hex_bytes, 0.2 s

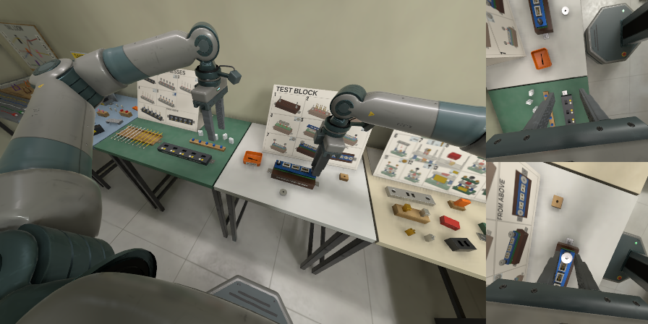R 272 456 399, 1 100 0, -21 0 -98, 37. L -93 343 475, 0 100 0, -36 0 -93, 63. Camera 1322, 0 73 69, 100 0 0

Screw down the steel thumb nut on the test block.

8008008008087FA2B5B6380080080080080080082C
